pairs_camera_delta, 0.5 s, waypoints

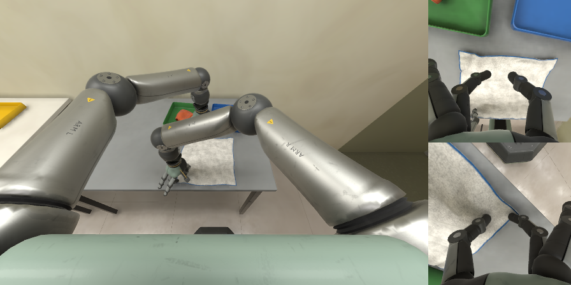R -164 170 709, 0 61 80, -70 56 -43, 31, tips 0 -25 145, 23 102 129, 0 23 146, -23 102 129. L -56 -73 784, 0 52 85, 100 1 -1, 30, tips 0 24 144, 23 -103 129, 0 -23 147, -23 -102 129. Base. Head 0 53. Camera 692, 0 -60 -80

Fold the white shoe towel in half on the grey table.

R: position x=+1 y=+0 z=-1 rotation rx=+0.0 ry=-0.1 rz=+0.0 grip=-1 thumb thumb_x=+0 thumb_y=+0 thumb_z=+0 index index_x=+0 index_y=+0 index_z=+0 middle middle_x=+0 middle_y=+0 middle_z=+1 ring ring_x=+0 ring_y=+0 ring_z=+0 | L: position x=+0 y=-1 z=-1 grip=+1 thumb thumb_x=+0 thumb_y=+0 thumb_z=+0 index index_x=+0 index_y=+1 index_z=+1 middle middle_x=+0 middle_y=+0 middle_z=+0 ring ring_x=+0 ring_y=+0 ring_z=+0
